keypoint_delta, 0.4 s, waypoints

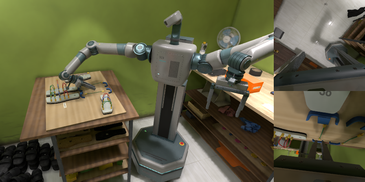R -335 761 1323, 75 57 33, -40 0 92, 19. L 450 514 720, 0 100 0, -91 0 42, 128. Base. Camera 833, 2 51 86, 100 -4 0

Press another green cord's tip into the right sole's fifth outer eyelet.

R541534530503500486508500488 L500500500 B500500500
